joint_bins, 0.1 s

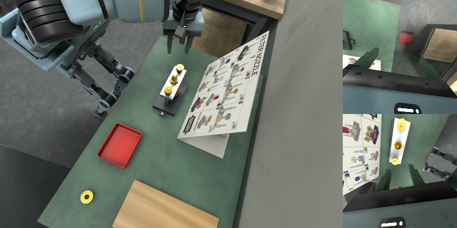R joints 170 14 -114 73 -46 93 113, 543 -81 229, 0 1 -100, -88 -47 0, 48. L joints 159 43 -95 99 -63 104 -122, 487 221 197, 0 0 -100, 0 100 0, 110. Torso joints 263. Base. Camera 674 -513 650, -10 43 -90, 90 43 10

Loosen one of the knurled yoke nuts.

128 124 120 127 132 122 165 111 128 128 128 128 128 128 128 255 128 128 128 128
